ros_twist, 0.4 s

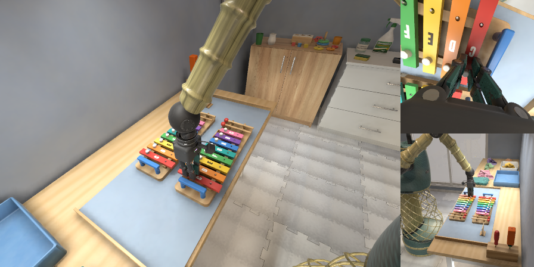R 667 9 69, 0 0 -100, -13 99 0, 13. Base. Camera 371 293 581, 50 -58 -64, -78 -62 -5

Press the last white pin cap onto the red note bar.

twist: {linear: {x: -0.001, y: 0.000, z: 0.001}, angular: {x: -0.01, y: 0.01, z: 0.00}}
gripper: {position: 0.024}
cmd_vel: {linear: {x: 0.000, y: 0.000}, angular: {z: 0.000}}
